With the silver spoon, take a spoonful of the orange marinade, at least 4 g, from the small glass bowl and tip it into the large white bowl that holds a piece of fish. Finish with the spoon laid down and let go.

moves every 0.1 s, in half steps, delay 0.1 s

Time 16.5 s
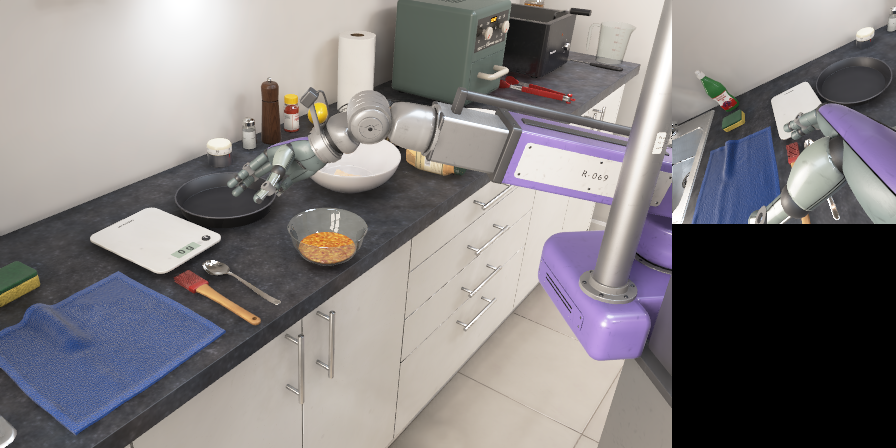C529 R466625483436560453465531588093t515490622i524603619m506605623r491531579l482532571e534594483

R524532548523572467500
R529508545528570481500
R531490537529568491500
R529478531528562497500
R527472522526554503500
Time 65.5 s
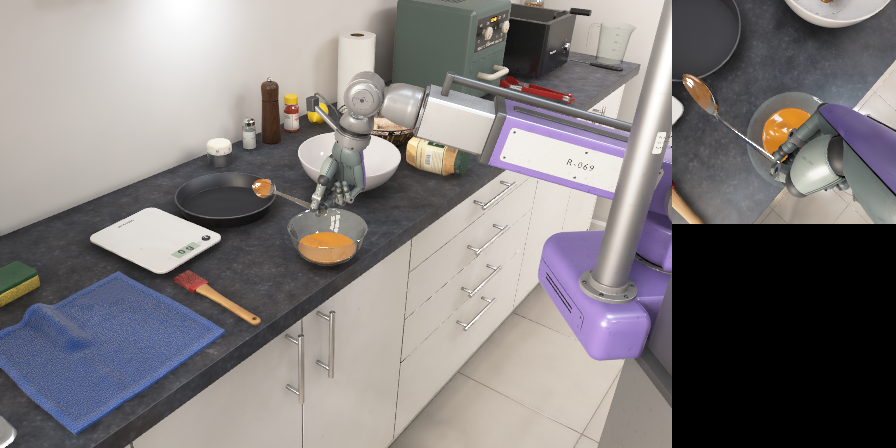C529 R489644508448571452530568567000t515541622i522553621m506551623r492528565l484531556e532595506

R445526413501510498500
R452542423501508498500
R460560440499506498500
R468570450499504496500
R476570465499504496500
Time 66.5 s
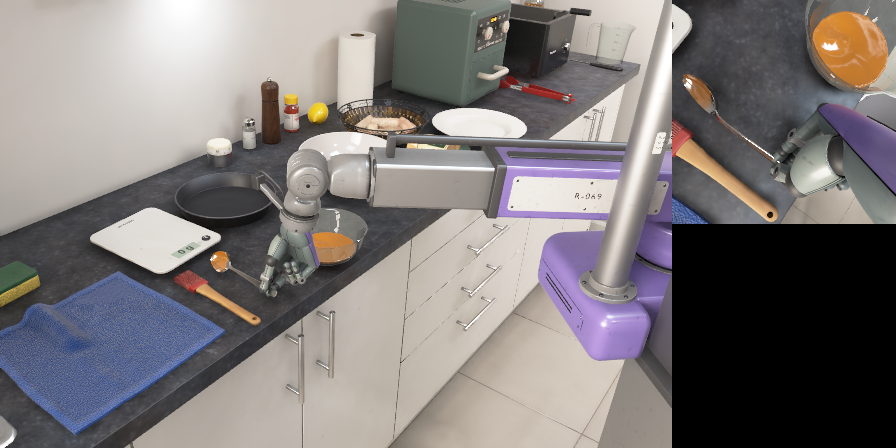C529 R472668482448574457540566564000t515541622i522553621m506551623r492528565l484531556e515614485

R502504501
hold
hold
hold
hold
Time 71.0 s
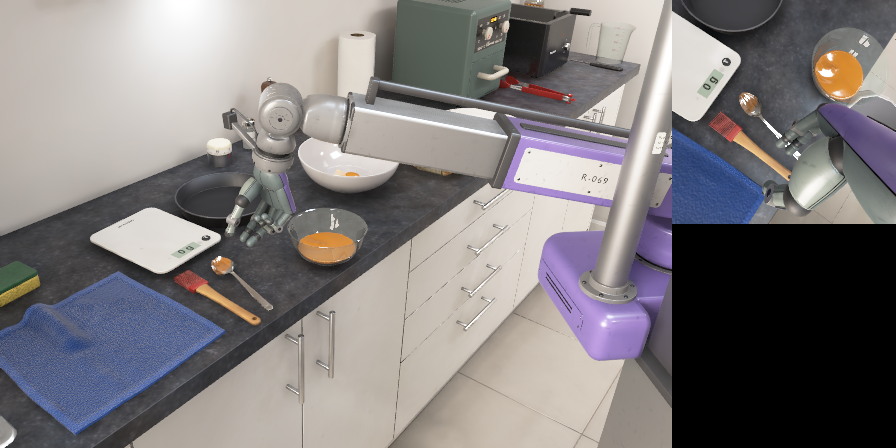C529 R461640481448574457539566564042t515519622i523576623m507576623r492532578l482532570e505590484

hold
hold
hold
hold
hold
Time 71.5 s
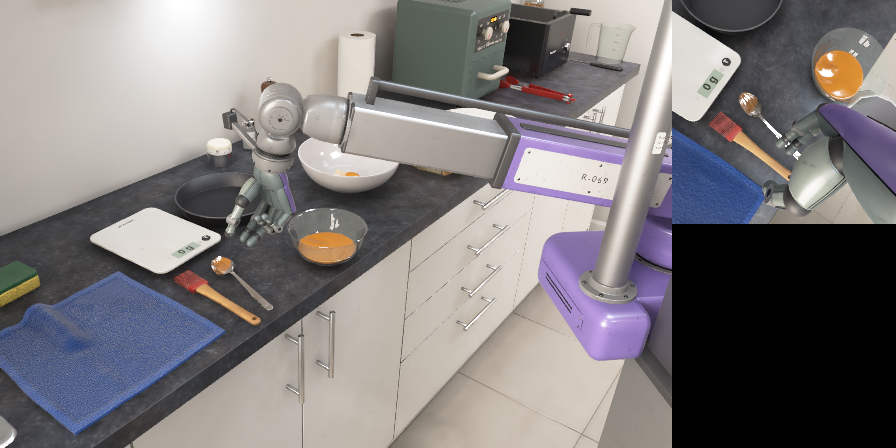C529 R461640481448574457539566564042t515519622i523576623m507576623r492532578l482532570e505590484

hold
hold
hold
hold
hold
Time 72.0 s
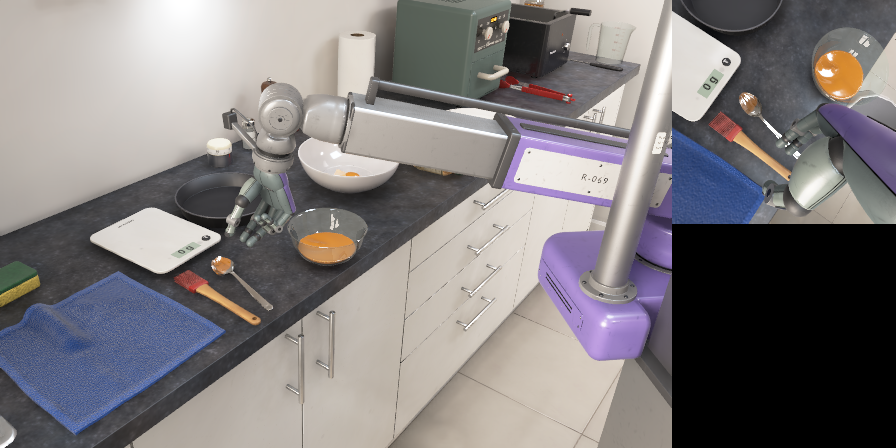C529 R461640481448574457539566564042t515519622i523576623m507576623r492532578l482532570e505590484

hold
hold
hold
hold
hold
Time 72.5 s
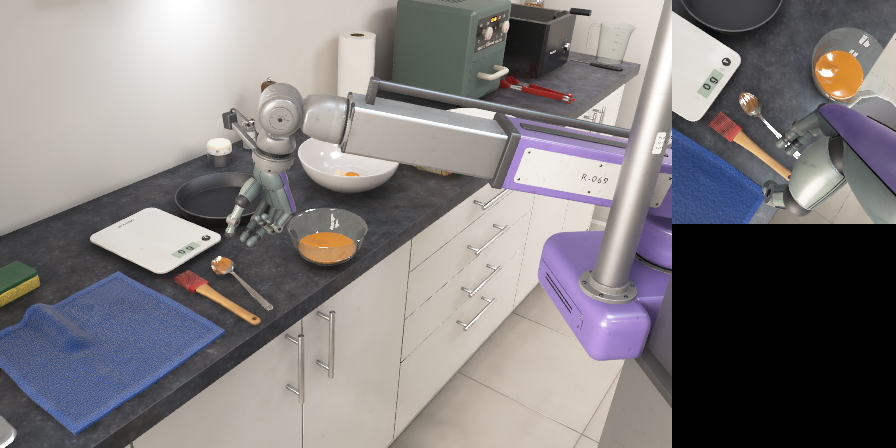C529 R461640481448574457539566564042t515519622i523576623m507576623r492532578l482532570e505590484

hold
hold
hold
hold
hold
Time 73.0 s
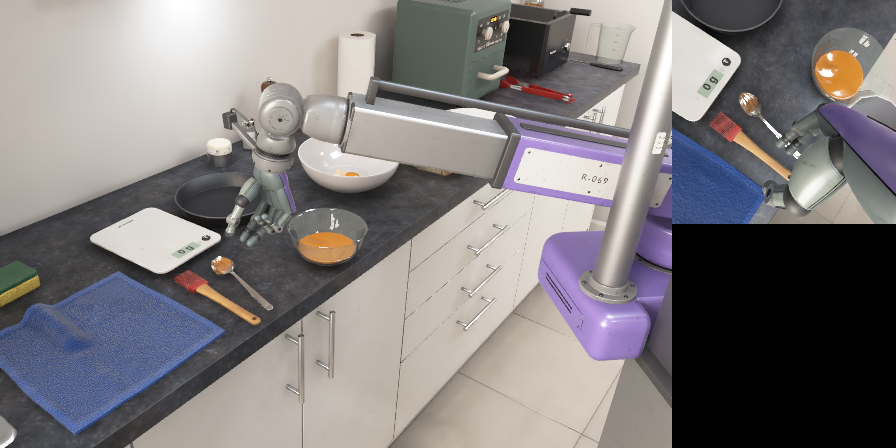C529 R461640481448574457539566564042t515519622i523576623m507576623r492532578l482532570e505590484

hold
hold
hold
hold
hold
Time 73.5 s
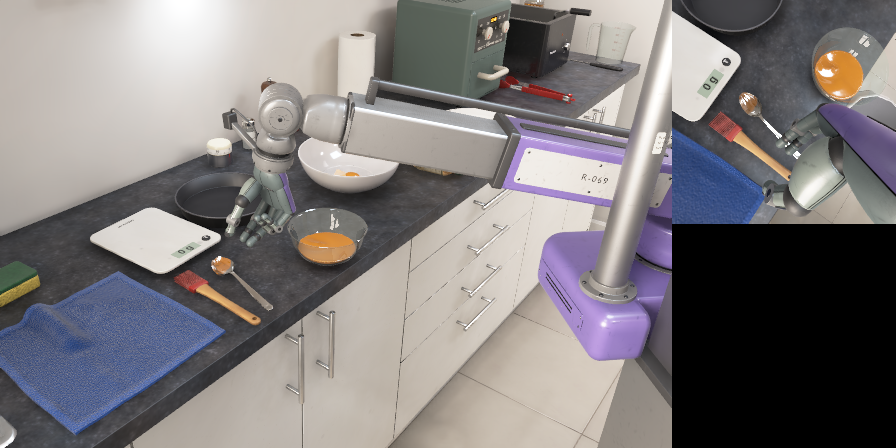C529 R461640481448574457539566564042t515519622i523576623m507576623r492532578l482532570e505590484

hold
hold
hold
hold
hold
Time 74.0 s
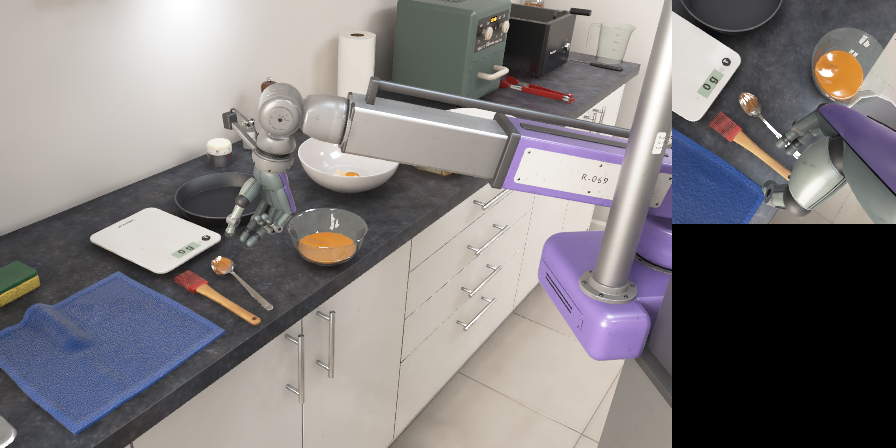C529 R461640481448574457539566564042t515519622i523576623m507576623r492532578l482532570e505590484

hold
hold
hold
hold
hold
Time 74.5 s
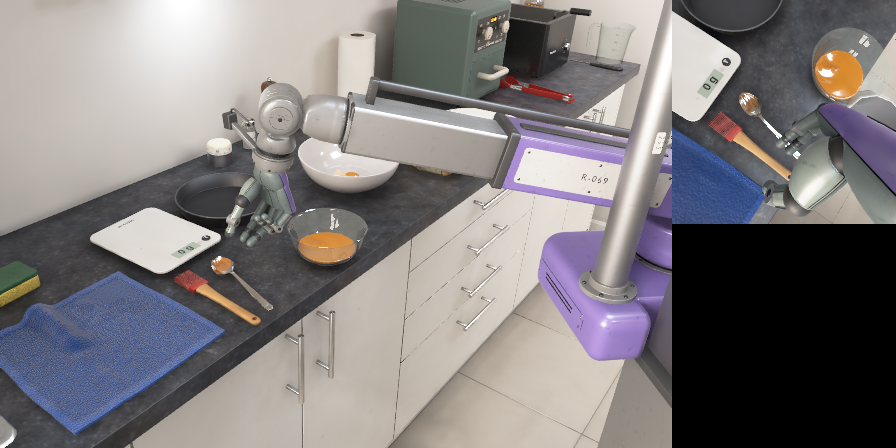C529 R461640481448574457539566564042t515519622i523576623m507576623r492532578l482532570e505590484

hold
hold
hold
hold
hold
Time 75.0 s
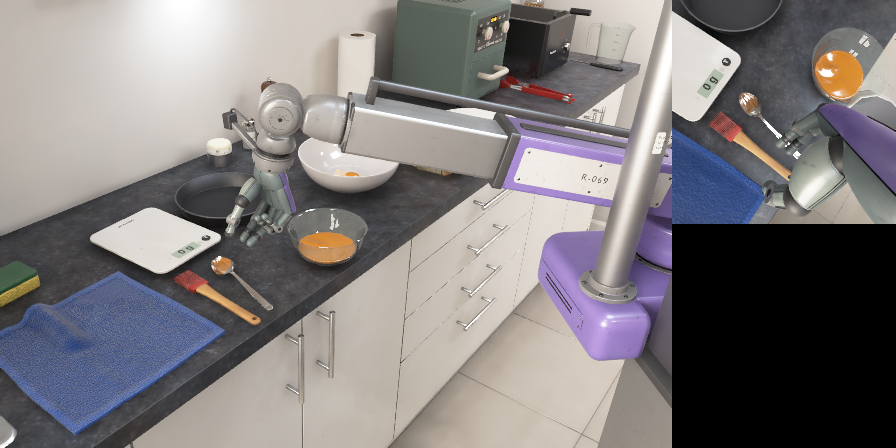C529 R461640481448574457539566564042t515519622i523576623m507576623r492532578l482532570e505590484

hold
hold
hold
hold
hold
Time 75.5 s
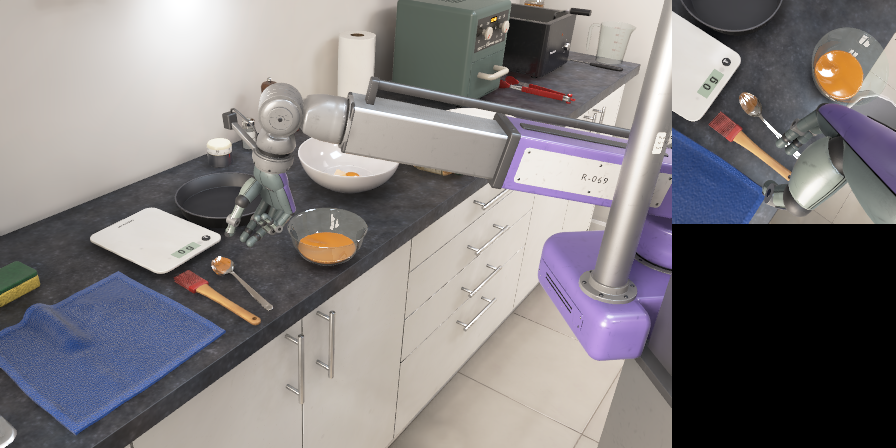C529 R461640481448574457539566564042t515519622i523576623m507576623r492532578l482532570e505590484

hold
hold
hold
hold
hold
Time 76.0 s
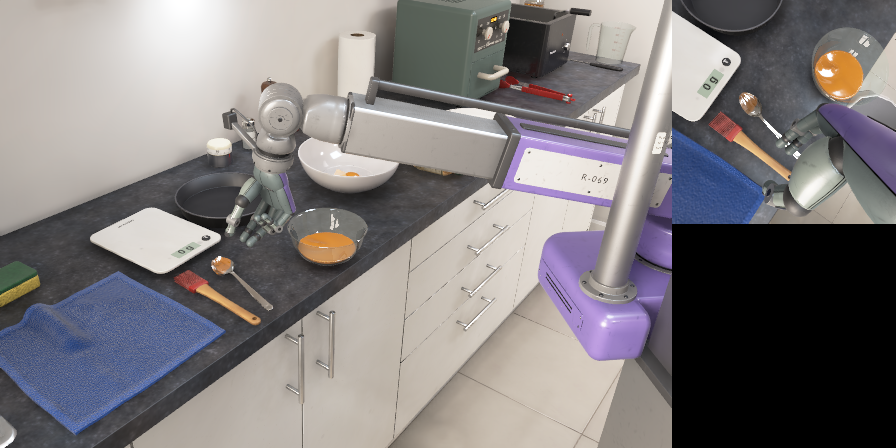C529 R461640481448574457539566564042t515519622i523576623m507576623r492532578l482532570e505590484

hold
hold
hold
hold
hold
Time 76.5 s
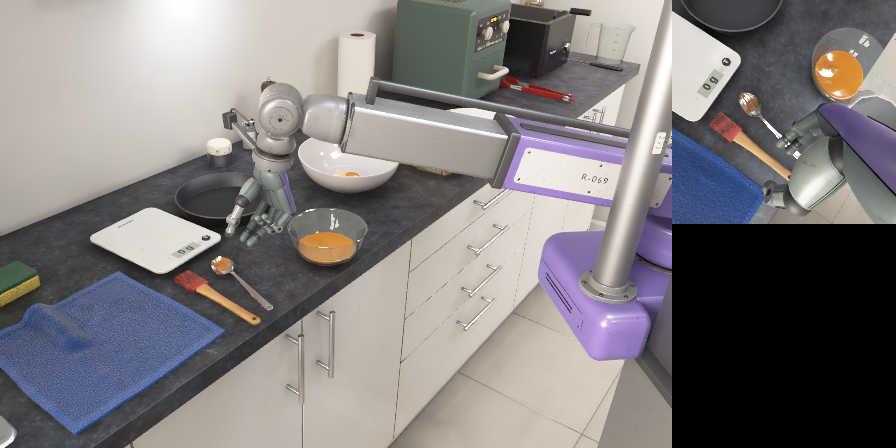C529 R461640481448574457539566564042t515519622i523576623m507576623r492532578l482532570e505590484

hold
hold
hold
hold
hold
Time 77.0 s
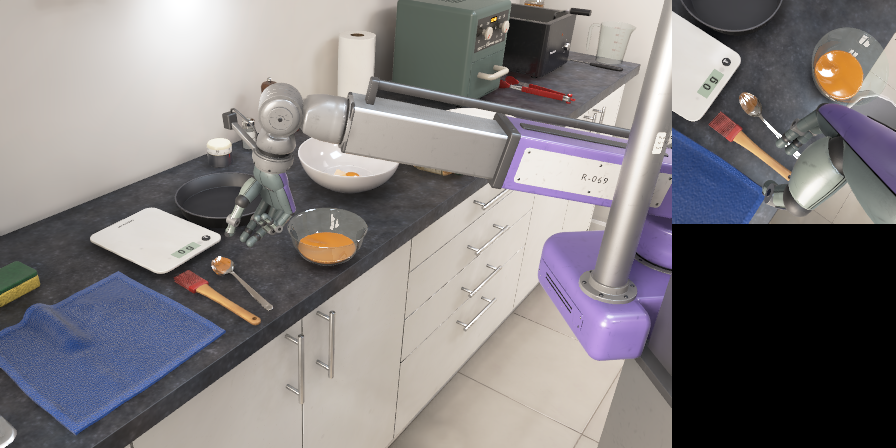C529 R461640481448574457539566564042t515519622i523576623m507576623r492532578l482532570e505590484

hold
hold
hold
hold
hold
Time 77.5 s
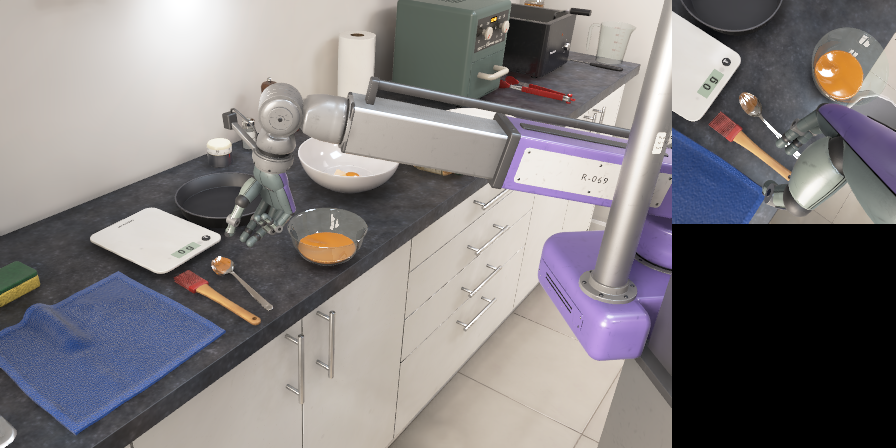C529 R461640481448574457539566564042t515519622i523576623m507576623r492532578l482532570e505590484

hold
hold
hold
hold
hold
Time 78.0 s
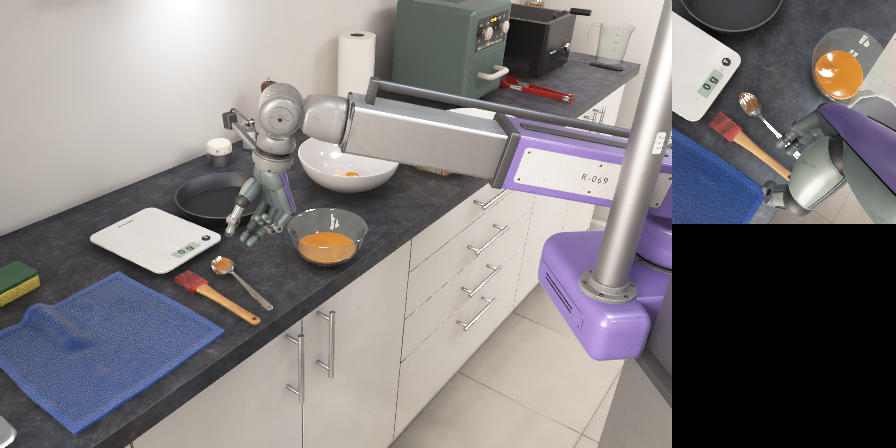C529 R461640481448574457539566564042t515519622i523576623m507576623r492532578l482532570e505590484

hold
hold
hold
hold
hold
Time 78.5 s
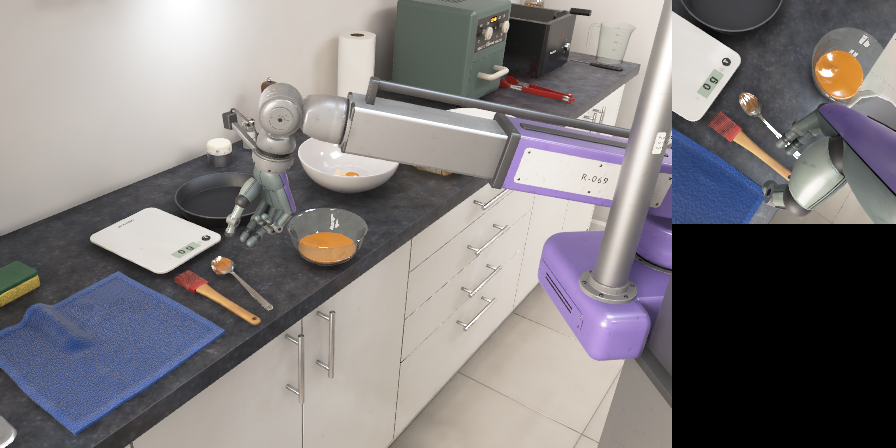C529 R461640481448574457539566564042t515519622i523576623m507576623r492532578l482532570e505590484

hold
hold
hold
hold
hold
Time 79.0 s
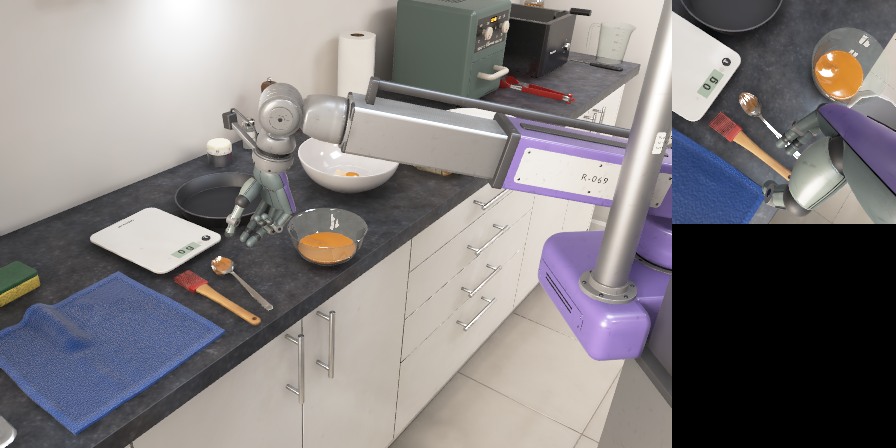C529 R461640481448574457539566564042t515519622i523576623m507576623r492532578l482532570e505590484

hold
hold
hold
hold
hold
